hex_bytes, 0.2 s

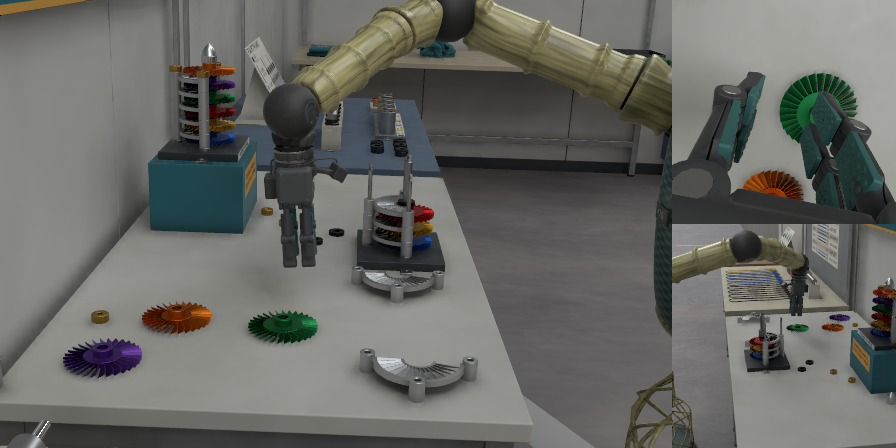R -45 465 1321, 8 100 1, -2 1 -100, 44. Base. Camera 579, 1 30 95, 100 -3 0

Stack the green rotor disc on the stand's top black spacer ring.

74E9BE9148027868029BB800800800
